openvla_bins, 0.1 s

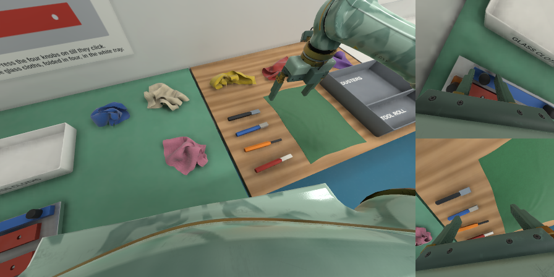R 273 -150 465, 0 47 88, 98 -15 8, 110. L -656 261 354, -20 19 96, 82 -51 27, 45. Base. Head -10 62. Camera 1282, 0 -47 -88

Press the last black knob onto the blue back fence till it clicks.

128 128 128 128 128 128 255 128 128 128 128 128 128 104 128 128 128 128 128
